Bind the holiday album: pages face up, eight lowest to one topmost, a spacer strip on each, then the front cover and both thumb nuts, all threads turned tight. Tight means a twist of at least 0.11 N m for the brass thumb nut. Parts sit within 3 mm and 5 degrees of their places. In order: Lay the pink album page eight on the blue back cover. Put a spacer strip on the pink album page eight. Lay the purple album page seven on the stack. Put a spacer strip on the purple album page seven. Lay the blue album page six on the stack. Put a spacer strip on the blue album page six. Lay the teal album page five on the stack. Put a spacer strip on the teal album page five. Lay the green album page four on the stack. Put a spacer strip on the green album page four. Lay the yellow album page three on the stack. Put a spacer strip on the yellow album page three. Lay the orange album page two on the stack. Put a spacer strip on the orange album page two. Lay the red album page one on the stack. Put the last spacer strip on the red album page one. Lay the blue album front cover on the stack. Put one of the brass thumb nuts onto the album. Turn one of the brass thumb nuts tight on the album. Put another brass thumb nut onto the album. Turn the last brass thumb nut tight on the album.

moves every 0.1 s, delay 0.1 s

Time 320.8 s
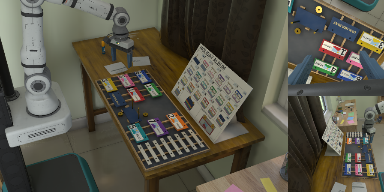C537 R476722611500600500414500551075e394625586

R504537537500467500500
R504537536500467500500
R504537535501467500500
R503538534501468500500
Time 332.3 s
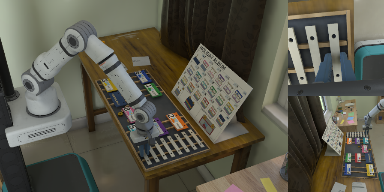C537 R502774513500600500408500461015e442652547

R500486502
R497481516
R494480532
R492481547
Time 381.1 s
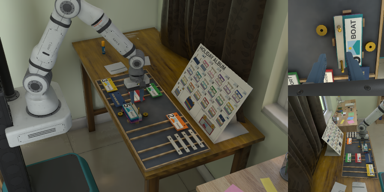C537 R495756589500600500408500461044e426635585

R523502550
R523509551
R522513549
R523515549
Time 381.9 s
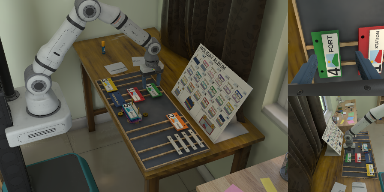C537 R512765627500600500408500461068e443649603

R505509510
R502503503
hold
hold
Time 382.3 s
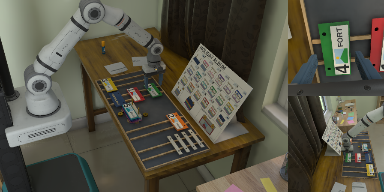C537 R514767630500600500408500461068e445651605

hold
R499510500
R499519500
R499520500
R499512500
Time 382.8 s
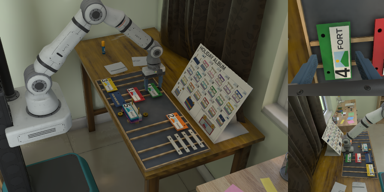C537 R514773630500600500408500461068e447653605

R499505500
hold
hold
R500500500500500500475
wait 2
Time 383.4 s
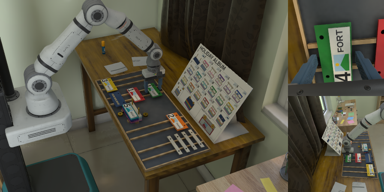C537 R514774630500600500408500461068e448654606

hold
hold
hold
hold
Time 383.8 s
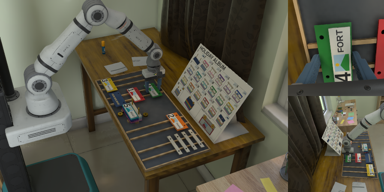C537 R514774630500600500408500461057e448654606

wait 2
R500492500
R499485497
R493478487
R486476474
R481475463
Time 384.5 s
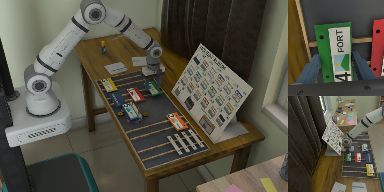C537 R512768627500600500408500461057e443648602

R478476457
R476480454
R475483453
R474487452
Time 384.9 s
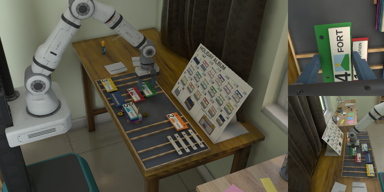C537 R503759610500600501408501461057e432639592

R474491451
R474496451
R475499454
R480500463
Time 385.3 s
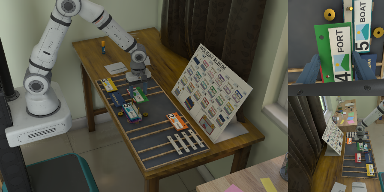C537 R492756591500600501408501461057e423633584

R486500473
R493500486
hold
hold
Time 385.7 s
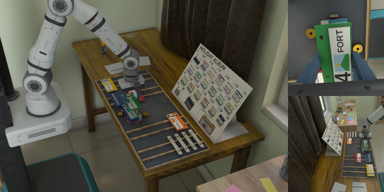C537 R487756581500600500408500461057e421632581

R500500500
hold
R500501500
R500503500
R500506500
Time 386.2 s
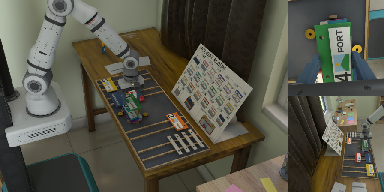C537 R487757581500600500408500461057e421632581

R500508500
R500511500
R500515500
R500518500
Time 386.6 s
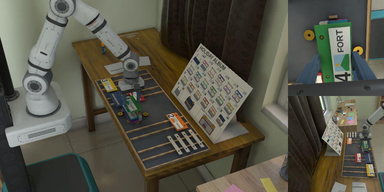C537 R487760581500600500408500461057e424634581

R500519500
R499516500
R500510500
R500505500500500500510
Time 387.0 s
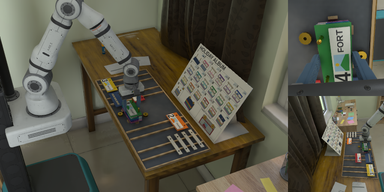C537 R487767581500600500408500461057e429636581

R500502500500500500508
hold
hold
hold
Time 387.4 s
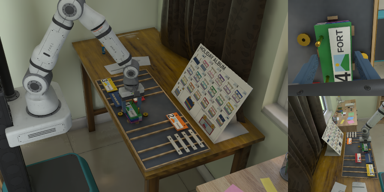C537 R487768581500600500408500461065e429636581

hold
R500493500
R501484499
R505472495
R511467488500500500460
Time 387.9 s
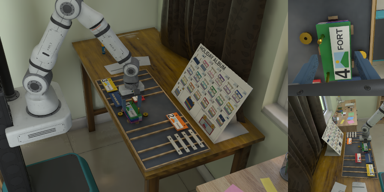C537 R487763581500600500408500461065e425634581

R522473476500500500460
R531485466500500500460
R537499461500500500463
R537506460
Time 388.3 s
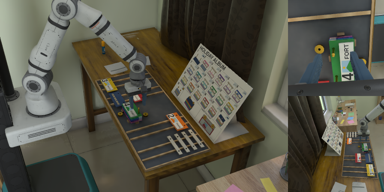C537 R498755569500600500408500461041e428636576

R537510460
R537510460
R537510461
R537510461
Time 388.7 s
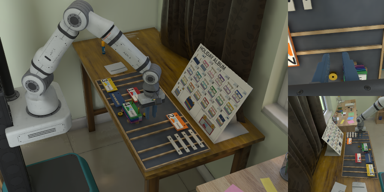C537 R513759552500600501408500461022e440644568

R537510460
R537510460
R536510461
R534512464
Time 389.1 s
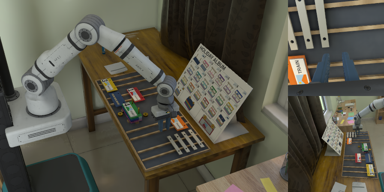C537 R525763538500600500408500461022e448653562

R526513471
R518512481
R508507491
R503503498
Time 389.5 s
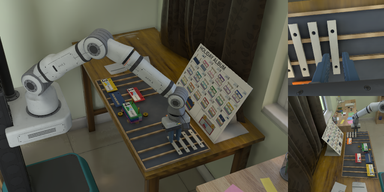C537 R535768527500600500408500461022e457665554

hold
hold
hold
R500507500
R501514500
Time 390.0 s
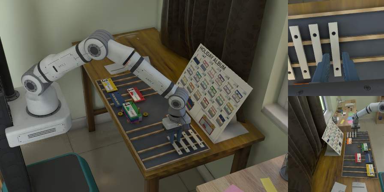C537 R535768528500600500408500461022e457666554

R501516500
R501511500
R500505500
hold
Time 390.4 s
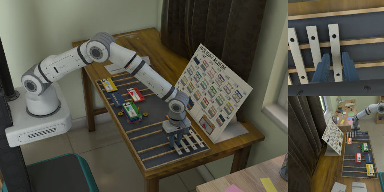C537 R535774528500600500408500461022e459668554

hold
R499499500500500500478
hold
hold
hold
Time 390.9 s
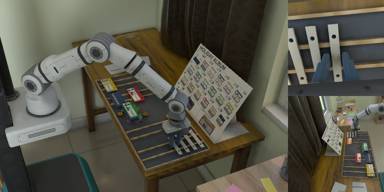C537 R535774528500600500408500461020e459668554

hold
R500500500
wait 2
R500493500
R498486502
R490480512
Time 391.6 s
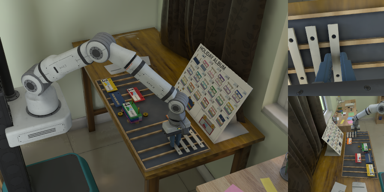C537 R535772528500600500408500461015e458666554

R479480525
R471481536
R466483541
R464484544
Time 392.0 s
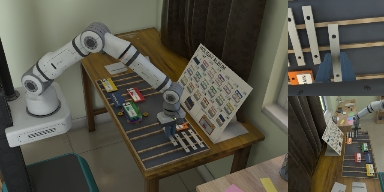C537 R527765538501600500408501461015e450654562

R464484544
R464485544
R464488544
R463491544
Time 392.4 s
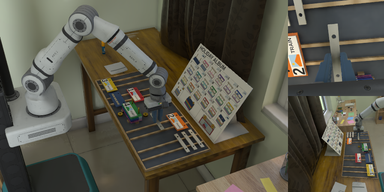C537 R513759556501600500408501461015e438642571

R463493544
R464495544
R465497543
R471499535
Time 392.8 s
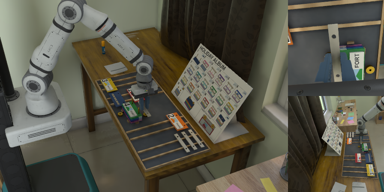C537 R499756574501600500408500461015e427635579

R480500525
R490500513
hold
hold
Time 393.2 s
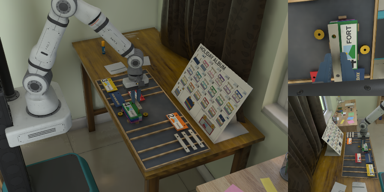C537 R492756583500600500408500461015e423633582

R500500499
hold
R500501500
R500502500
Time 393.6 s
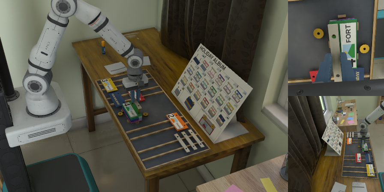C537 R492756583500600500408500461015e423633582

R500505500
R500508500
R500511500
R500514500
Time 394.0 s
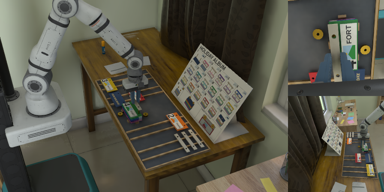C537 R492759583500600500408500461015e425634582

R500515500
R501516500
R500513500
R500509500
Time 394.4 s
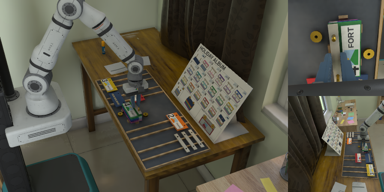C537 R492765583500600500408500461015e429636582

R499504500500500500510
R499502500500500500508
hold
hold
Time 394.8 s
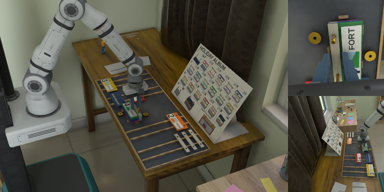C537 R492766583500600500408500461023e430637582

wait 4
R500493500
R499485501500500500540
R494473510500500500540
R486467521500500500540
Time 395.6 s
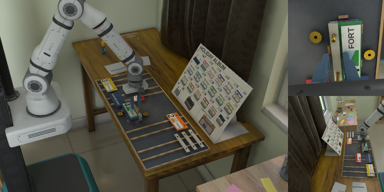C537 R491763583500600500408500461030e426635583

R477472534500500500533
R471483543
R468497548
R467506549
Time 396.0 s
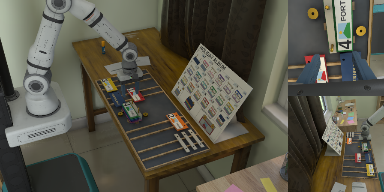C537 R484753595500600500408500461062e416631586

R467512549
R468514549
R467515549
R467515549
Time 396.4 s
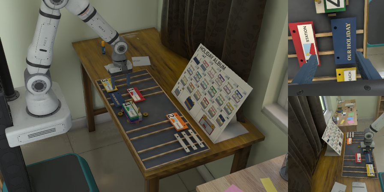C537 R470758618500600500408500461068e411630595

R468515549
R470516546
R476517536
R484516524
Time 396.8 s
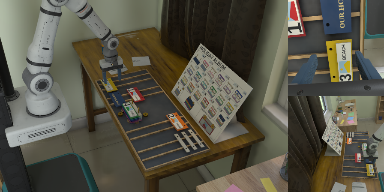C537 R457764637500600500408500461068e411631604

R492510512
hold
hold
R501500500500500500500
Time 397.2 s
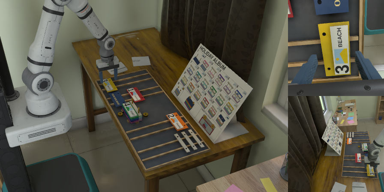C537 R454767641500600500408500461068e412632607

hold
hold
R499510501
R499519501
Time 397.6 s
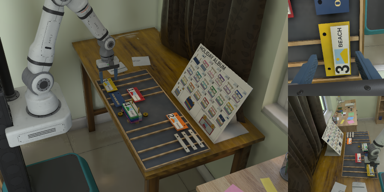C537 R455767641500600500408500461068e413633608

R499520501
R500512500
R500505500
hold
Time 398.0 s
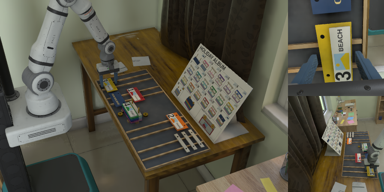C537 R454774641500600500408500461068e417635611

hold
R500500500500500500475
hold
hold
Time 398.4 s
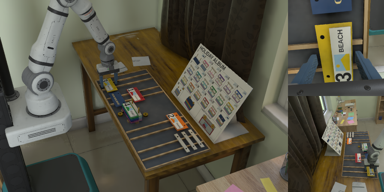C537 R454774642500600500408500461064e417636611

hold
hold
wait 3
R500493499
R501486497
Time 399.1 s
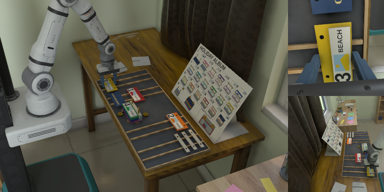C537 R454774642500600500408500461057e417635611

R507480486
R515479473
R522479461
R525481456
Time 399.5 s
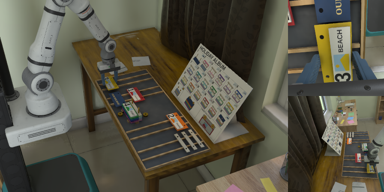C537 R458767634500600500408500461057e413631602

R526482453
R527483453
R527485452
R528487452
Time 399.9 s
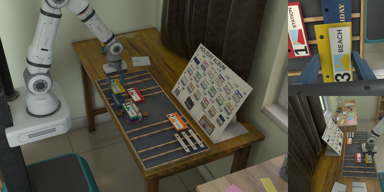C537 R468759616500600501408500461057e412630592

R528491451
R528494451
R528498451
R527500453
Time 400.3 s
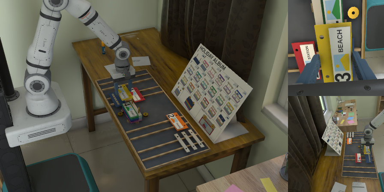C537 R479756596500600501408500461057e416630586

R522502461
R515502472
R508501486
R503500495
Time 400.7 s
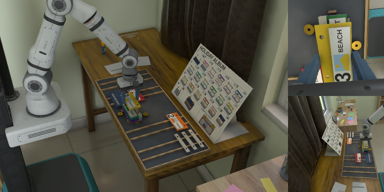C537 R487756582500600500408500461057e420632581

hold
hold
R500502500
R500504500
R500507500
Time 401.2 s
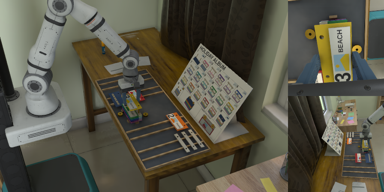C537 R487757581500600500408500461057e421632581

R500509500
R500512501
R500514501
R500515500
